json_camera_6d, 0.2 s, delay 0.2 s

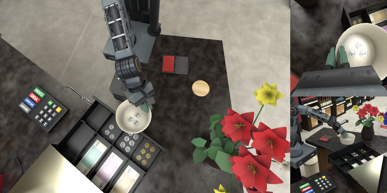R 5 43 631, 32 75 57, -75 57 -34, 11. Camera 781, -4 -31 -95
{"arm": {"position": [0.005, 0.043, 0.631], "rotation": [0.581, 0.320, -0.749, -0.748, 0.572, -0.336], "gripper": 0.011}}

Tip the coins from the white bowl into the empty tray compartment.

{"arm": {"position": [-0.077, 0.085, 0.622], "rotation": [0.437, 0.441, -0.784, -0.883, 0.379, -0.278], "gripper": 0.000}}
